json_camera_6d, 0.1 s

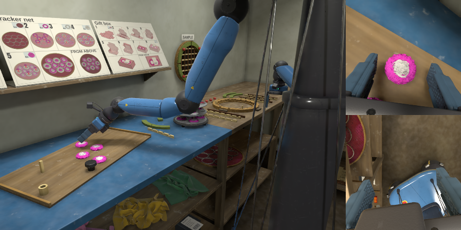R 602 -51 1407, 1 95 30, 91 12 -41, 94. L -407 95 1115, -76 62 20, 2 -29 96, 73. Base. Camera 1233, -1 -95 -30
{"right": {"position": [0.602, -0.051, 1.407], "rotation": [0.425, -0.276, 0.862, 0.905, 0.119, -0.408], "gripper": 0.094}, "left": {"position": [-0.407, 0.095, 1.115], "rotation": [-0.652, -0.729, -0.210, 0.018, -0.291, 0.956], "gripper": 0.073}, "base": [0.000, 0.000, 0.000]}

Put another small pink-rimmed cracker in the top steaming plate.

{"right": {"position": [0.601, -0.051, 1.407], "rotation": [0.425, -0.276, 0.862, 0.905, 0.119, -0.408], "gripper": 0.094}, "left": {"position": [-0.421, 0.113, 1.121], "rotation": [-0.652, -0.729, -0.209, 0.019, -0.291, 0.957], "gripper": 0.070}, "base": [0.000, 0.000, 0.000]}
